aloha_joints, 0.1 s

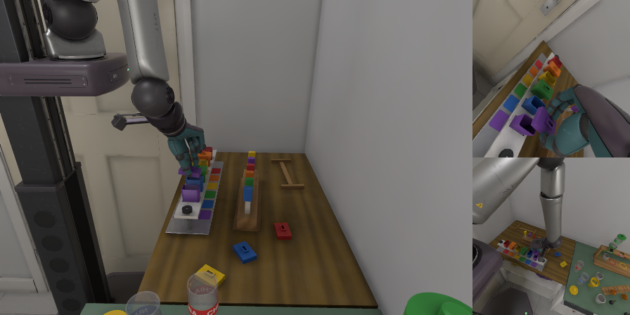R joints 44 56 -4 112 -121 -48 -10, 353 -161 152, 24 -3 -97, 11 99 0, 29, tips 15 25 124, 23 70 125, 6 68 125, -10 42 56, -22 42 51. Torso joints 946. Camera 438 -843 493, 4 91 -42, 100 -4 1
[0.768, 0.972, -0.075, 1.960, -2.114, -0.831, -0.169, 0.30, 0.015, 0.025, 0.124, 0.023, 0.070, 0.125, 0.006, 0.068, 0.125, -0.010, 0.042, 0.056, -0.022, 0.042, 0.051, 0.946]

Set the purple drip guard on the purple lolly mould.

[0.764, 0.987, -0.079, 1.950, -2.128, -0.836, -0.173, 0.15, 0.016, 0.039, 0.120, 0.023, 0.062, 0.123, 0.006, 0.061, 0.122, -0.010, 0.043, 0.056, -0.022, 0.042, 0.051, 0.946]
